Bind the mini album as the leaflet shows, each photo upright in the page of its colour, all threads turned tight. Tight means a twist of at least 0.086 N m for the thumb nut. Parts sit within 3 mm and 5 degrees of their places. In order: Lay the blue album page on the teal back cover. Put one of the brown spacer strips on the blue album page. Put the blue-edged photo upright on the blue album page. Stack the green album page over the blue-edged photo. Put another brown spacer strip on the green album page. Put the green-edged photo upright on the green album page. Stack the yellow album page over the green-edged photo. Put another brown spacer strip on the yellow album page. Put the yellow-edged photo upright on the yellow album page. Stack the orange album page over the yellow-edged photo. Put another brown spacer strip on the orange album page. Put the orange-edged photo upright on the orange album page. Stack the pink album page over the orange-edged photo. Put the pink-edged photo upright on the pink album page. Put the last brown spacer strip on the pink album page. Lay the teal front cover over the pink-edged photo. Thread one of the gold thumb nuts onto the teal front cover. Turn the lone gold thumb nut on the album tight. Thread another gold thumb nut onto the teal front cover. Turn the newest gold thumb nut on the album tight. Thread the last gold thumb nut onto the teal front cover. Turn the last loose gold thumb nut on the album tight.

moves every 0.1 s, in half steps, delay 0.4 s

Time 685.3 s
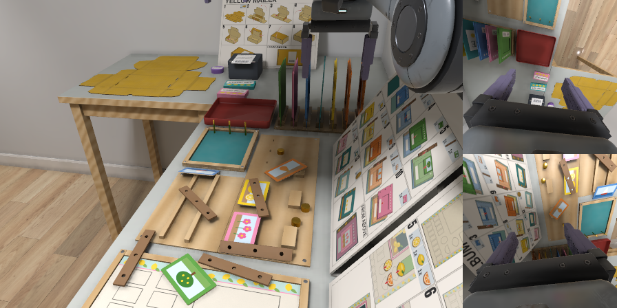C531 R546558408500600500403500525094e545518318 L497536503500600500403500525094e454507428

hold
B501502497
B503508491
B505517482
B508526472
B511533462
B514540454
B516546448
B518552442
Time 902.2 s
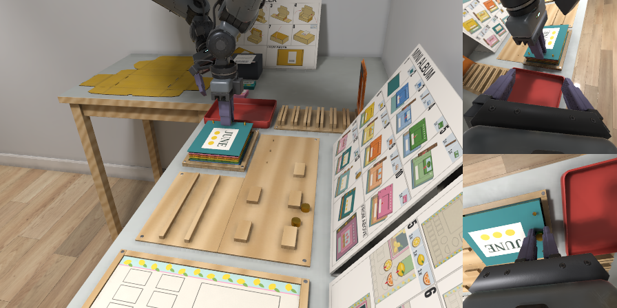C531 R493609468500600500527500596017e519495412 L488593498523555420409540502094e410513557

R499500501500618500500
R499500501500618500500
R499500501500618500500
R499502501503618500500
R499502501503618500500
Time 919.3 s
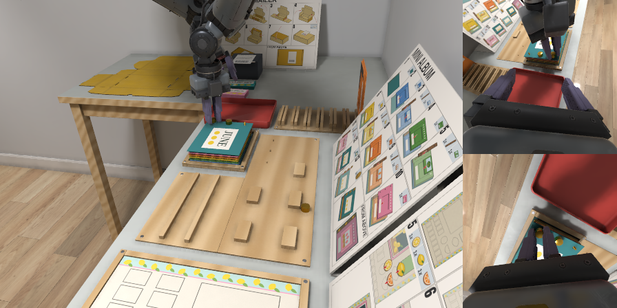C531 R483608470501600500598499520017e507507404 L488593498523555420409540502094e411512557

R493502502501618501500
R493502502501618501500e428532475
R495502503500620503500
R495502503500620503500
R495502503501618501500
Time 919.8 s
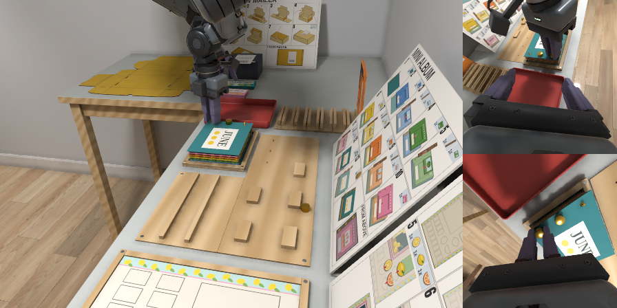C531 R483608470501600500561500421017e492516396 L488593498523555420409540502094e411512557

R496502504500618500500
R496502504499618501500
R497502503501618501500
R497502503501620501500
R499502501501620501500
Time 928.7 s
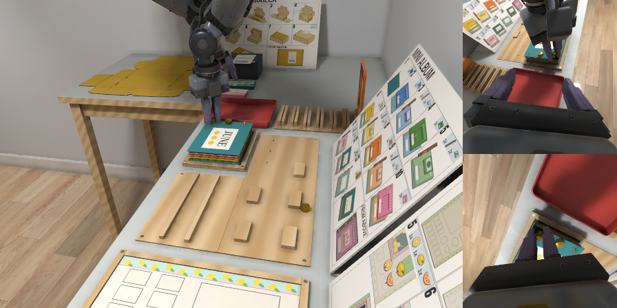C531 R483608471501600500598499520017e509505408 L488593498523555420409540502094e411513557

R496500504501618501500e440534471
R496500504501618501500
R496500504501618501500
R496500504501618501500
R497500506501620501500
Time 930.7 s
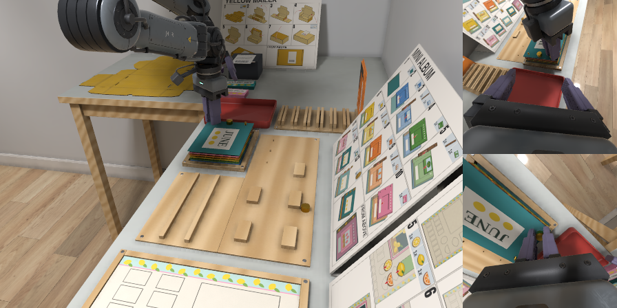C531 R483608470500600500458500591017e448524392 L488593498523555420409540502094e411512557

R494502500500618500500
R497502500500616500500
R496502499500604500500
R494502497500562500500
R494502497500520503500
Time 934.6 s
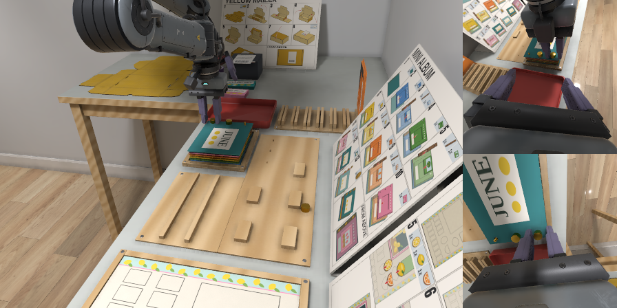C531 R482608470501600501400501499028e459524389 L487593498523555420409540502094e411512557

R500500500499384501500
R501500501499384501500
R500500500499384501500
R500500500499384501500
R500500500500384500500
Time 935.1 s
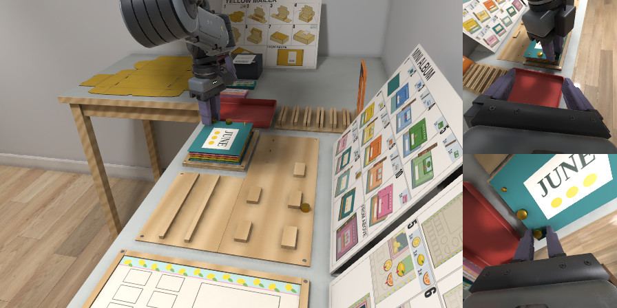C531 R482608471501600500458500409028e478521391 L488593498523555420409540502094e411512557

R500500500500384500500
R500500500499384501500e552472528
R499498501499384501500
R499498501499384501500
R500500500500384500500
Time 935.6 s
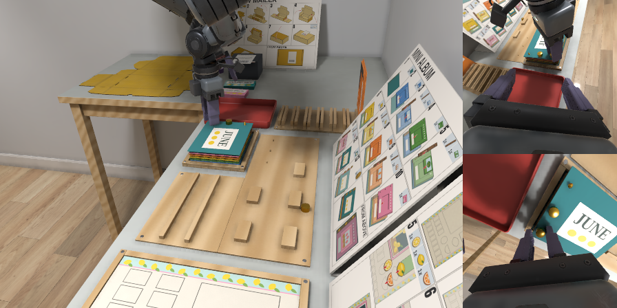C531 R482608470501600500571499430028e497514398 L488593498523555420409540502094e411512557

R500500500501382501500
R499500501499382501500
R500500503500384500500
R499500501500384500500e528466538
R500498497499384501500
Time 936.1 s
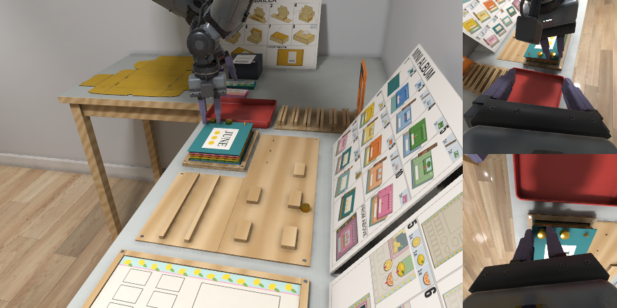C531 R482608470500600500597500523028e510505408 L487593498523555420409540502094e411512557

R499498501499418501500
R501500501500466500500
hold
hold
R500500500500502500472
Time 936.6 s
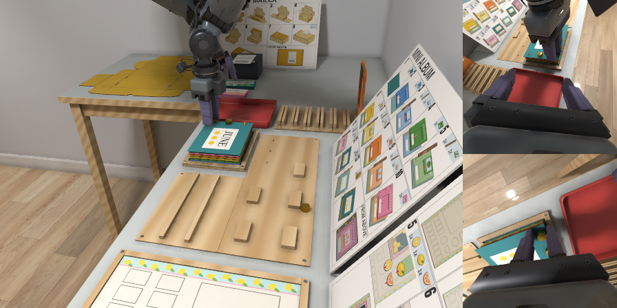C531 R482608471500600500532500595028e517495419 L488593498523555420409540502094e411512557

R500500500
hold
hold
hold
hold
hold
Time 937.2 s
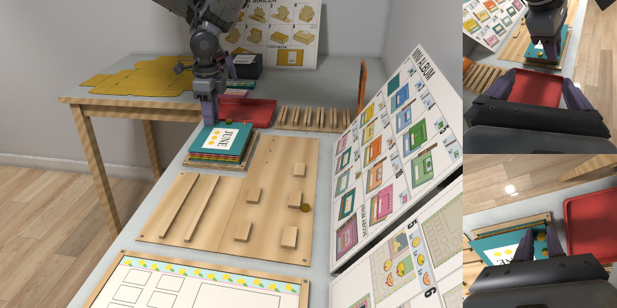C531 R482608470500600500530500596027e517495419 L487593498523555420409540502094e411512557

R499500499500534500500
R497500500500584500500
R497500500500610500500
R497500500500618500500
R497500500501620501500
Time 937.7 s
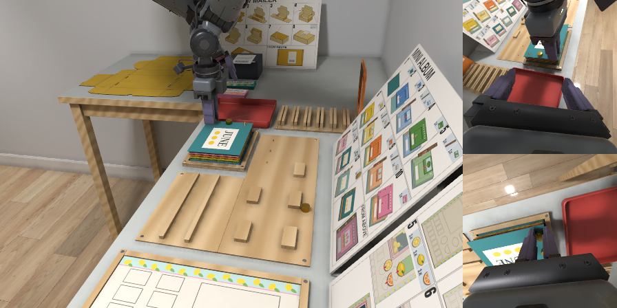C531 R482608471500600500539500592016e516496418 L488593498523555420409540502094e411512557

R497500500501620501500e458540457
R497502500500618503500
R497502500500618503500
R496502502501618501500
R496502502500618500500
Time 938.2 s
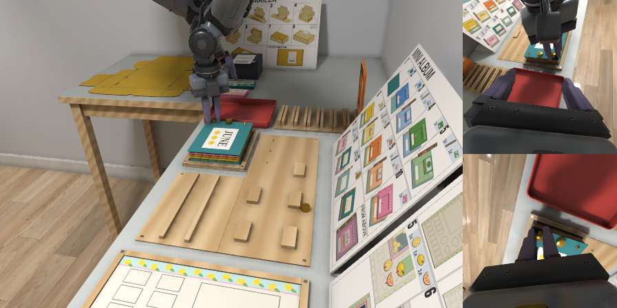C531 R483608472501600500600499497016e508506407 L488593498523555420409540502094e411512557

R496500502501620501500
R496500502501618501500e436534469
R496500502501618501500
R496500502501620501500
R496500502501620501500
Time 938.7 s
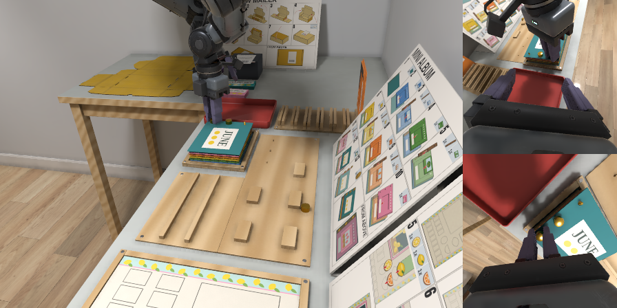C531 R484608471501600500541499409016e495515398 L488593498523555420409540502094e411512557

R496500502501620501500
R496500502501618501500
R497500500503618500500
R497500500503618500500
R497500500501620501500
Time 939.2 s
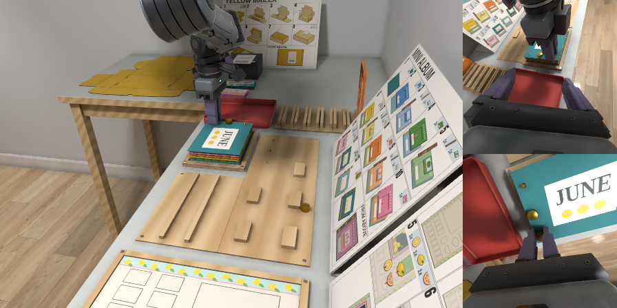C531 R484608471500600499445500416016e476522392 L488593498523555420409540502094e411513557

R497500500501620501500
R497500500500620500500
R499500499500620500500
R496500499500618500500
R496500499500616500500
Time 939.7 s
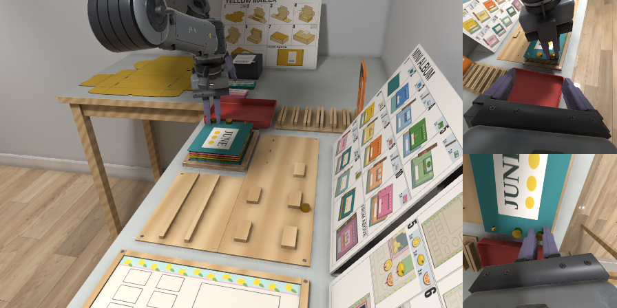C531 R483608470500600500401500512016e459524389 L487593498523555420409540502094e411513557

R496500502500618500500
R496502502500618500500
R496502502500616500500
R496502502501614501500
R496502502501616501500
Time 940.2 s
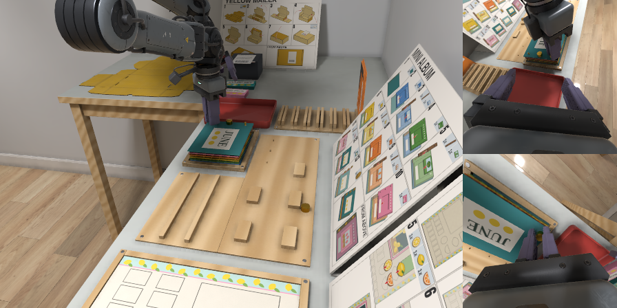C531 R482608470500600500480500598016e448524392 L487593498523555420409540502094e411513557

R497502500500618500500
R497502500500616500500
R496502499499582501500
R494502497499532501500
hold
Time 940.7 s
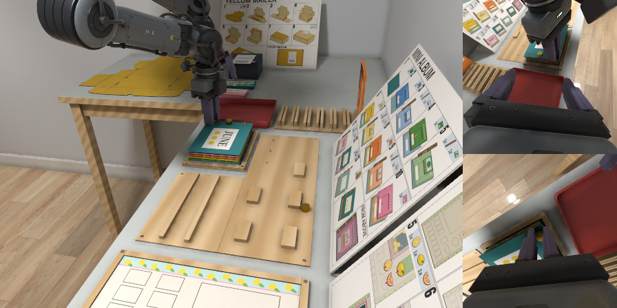C531 R483609472501600501579499561016e436523403 L488593498523555420409540502094e411513557

hold
R499500499500500500500
hold
hold
hold
R499500499500500500500
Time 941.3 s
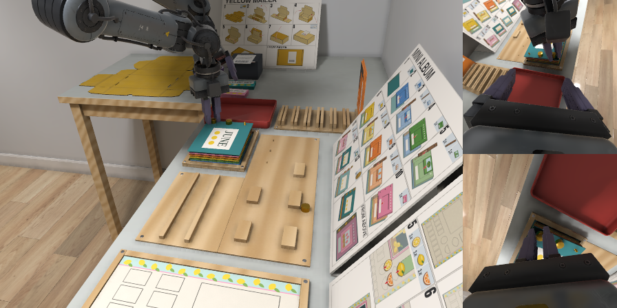C531 R483609472501600500592499539016e433522409 L488593498523555420409540502094e411513557

hold
hold
hold
R499500499500498500512
hold
hold
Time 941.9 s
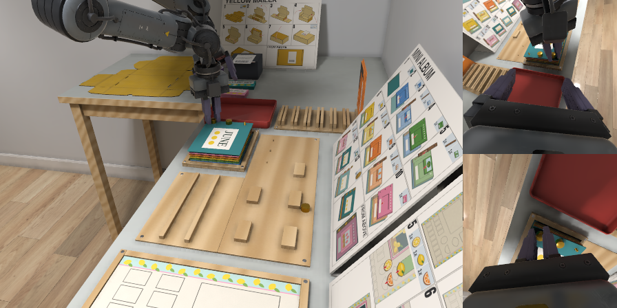C531 R483609472501600500593499537016e432522410 L488593498523555420409540502094e410513557

hold
R500500500
hold
R501500501500494500500
R499500499500454500500
R497500497500408500500
R498500496499388501500
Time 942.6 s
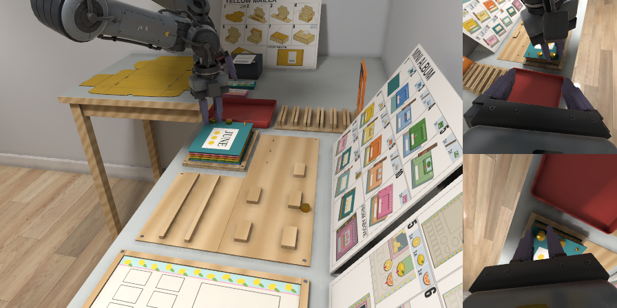C531 R483609471501600500593499537028e432522409 L488593498523555420409540502094e410513557

R499500499499384501500
R500498500501382501500
R500500497501382501500
R500500497500384500500
R501498499500384500500
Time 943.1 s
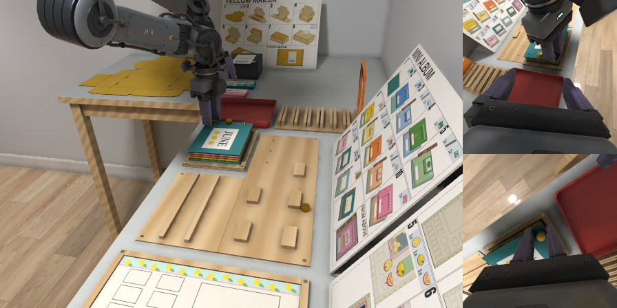C531 R482609471500600499538500593028e441524399 L488593498523555420409540502094e410513557

R500500500501384501500
R500500500501384501500
R500500500500384500500
R500500500500384500500
R499500501499384501500e552498499
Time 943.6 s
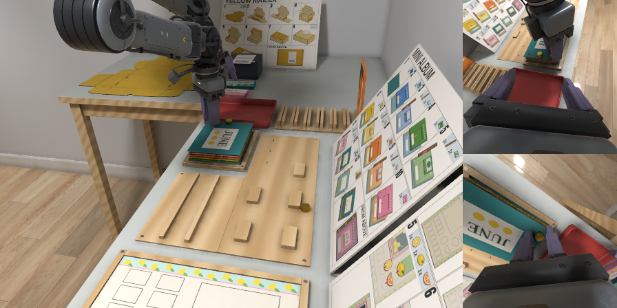C531 R482608470500600500433500574028e450524391 L488593498523555420409540502094e410513557

R500500500499384501500
R501500501500384500500
R499500501501384501500
R500500500499384501500
R500500500499384501500
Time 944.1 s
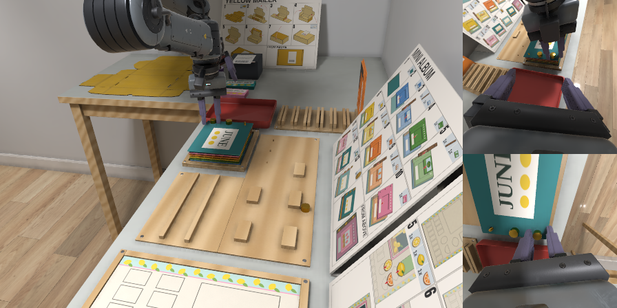C531 R482608470501600500404501472028e464524389 L488593498523555420409540502094e410513557

R500500500499384501500
R500500500500384500500
R501500501500384500500
R500500500499382501500
R500500500499384501500
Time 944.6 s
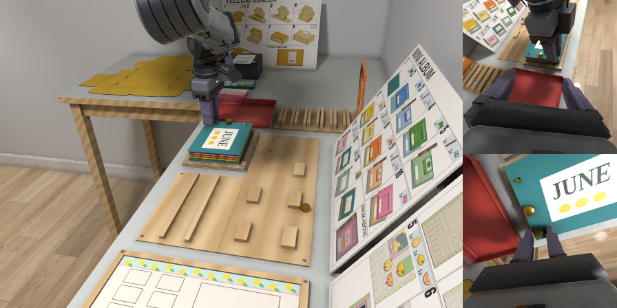C531 R482609470500600500484500401028e483520393 L487593498523555420409540502094e410513557

R499500501500384500500e551470527
R500500500500382500500
R500498500499382501500
R501498501499384501500
R499500501500384500500
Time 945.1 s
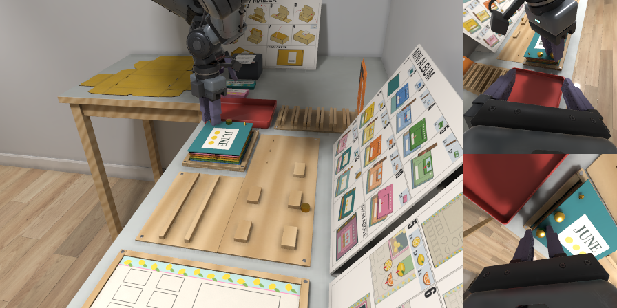C531 R482609471501600500581499442028e500512400 L488593498523555420409540502094e410513557

R499500501501384501500
R500500500499384501500e532466537
R500500500500382500500
R497500500500386500500
R500498500500424500500
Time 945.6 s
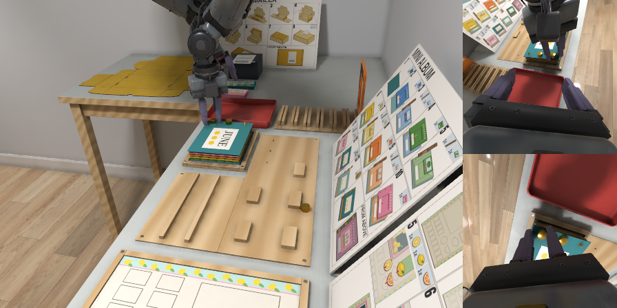C531 R482609470500600500588500548028e512502411 L487593498523555420409540502094e411512557

R501498501500470500500
hold
hold
R499502499499502501472
hold
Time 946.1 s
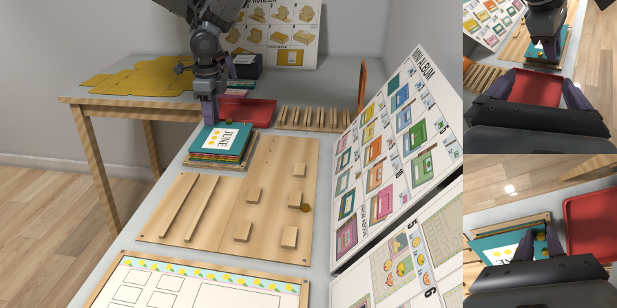C531 R482608471500600501527499596028e517495420 L488593498523555420409540502094e410513557

R500500500500500500500
hold
hold
hold
R500500497500502500500
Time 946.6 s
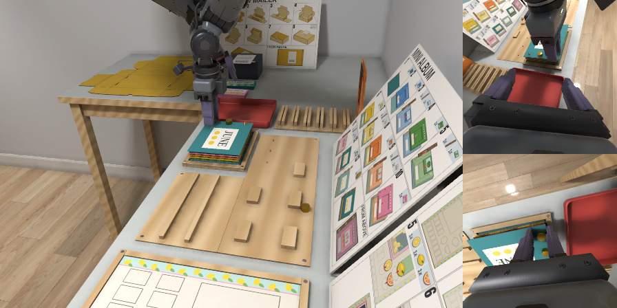C531 R482609470500600500527500596022e517495420 L487593498523555420409540502094e410513557

R499500499500540500500
R499500499500588500500
R497500500500612500500
R499500499500616500500e466540454
R499500499500618500500
R496500499501618501500
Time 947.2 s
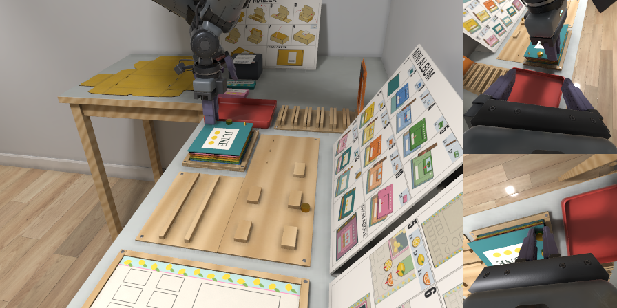C531 R482609471500600500547500588017e515498416 L488593498523555420409540502094e410513557

R496502499501618501500
R496502499500618503500
R496502499500618503500
R494502500499620501500
R494502500499620501500e439536469
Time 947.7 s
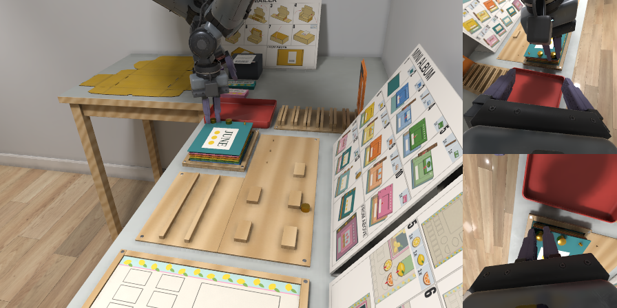C531 R483608472501600501600499498017e506508405 L488593498523555420409540502094e411512557

R494500500501618501500
R494500500501618501500
R494500500501618501500
R495500503501618501500
R495500503501620501500
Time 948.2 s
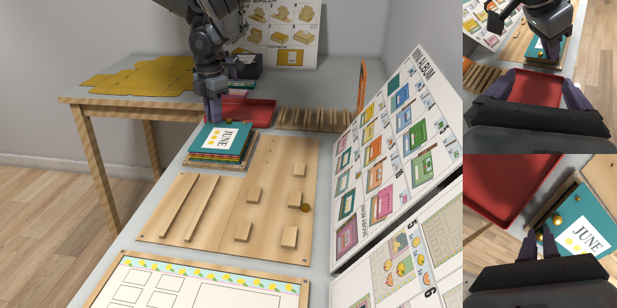C531 R484608471501600500532499405017e492517397 L488593498523555420409540502094e411513557

R495500503501618501500
R496500502501618501500
R496500502501620501500
R494500500501618501500
R496498499500618500500
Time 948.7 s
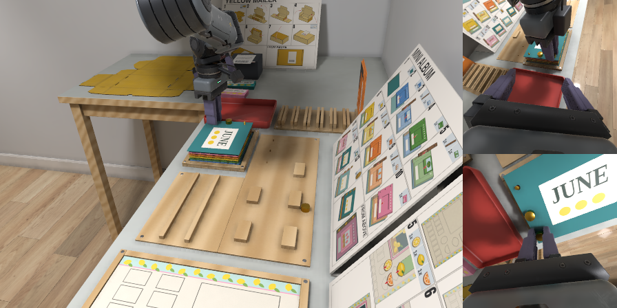C531 R484609470501600500437500422017e473522391 L488593498523555420409540502094e411513557

R497498500500620500500
R497498500500620500500
R497498500500620500500
R496498502500620500500
R496500502500620500500
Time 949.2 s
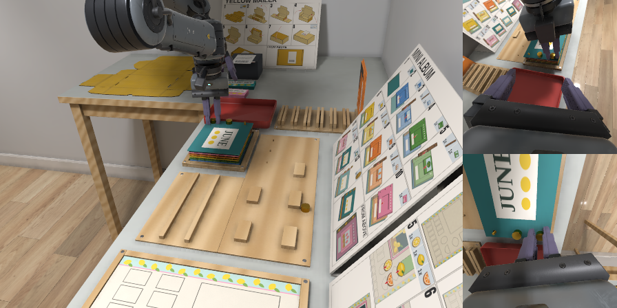C531 R483609470500600500402500522016e457524389 L488593498523555420409540502094e411513557

R499500501500620500500
R500500500500620500500
R500500500500618500500
R500500497500618500500
R500500497499618499500
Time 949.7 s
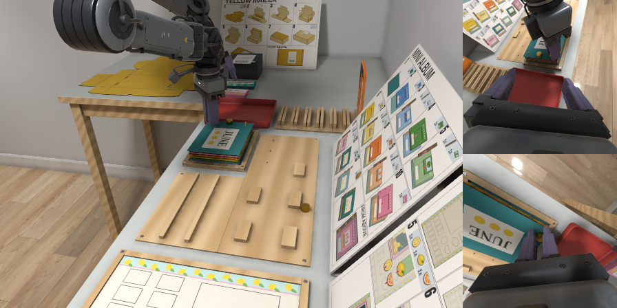C531 R482609471500600500488500599018e446524393 L487593498523555420409540502094e411513557

R499500499499614499500
R497500497499578499500
R496502496499530501500
R494502495499506501500
hold
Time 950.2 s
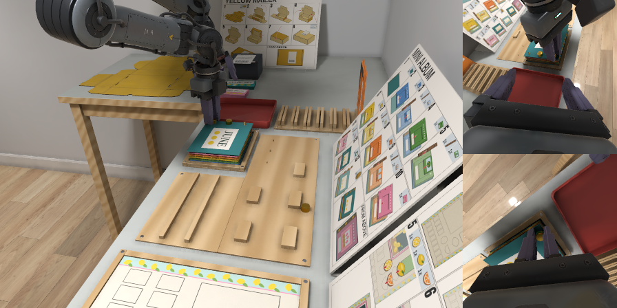C531 R483608472500600501584499555017e435523406 L488593498523555420409540502094e411513557

hold
R499500499500500500500
hold
hold
hold
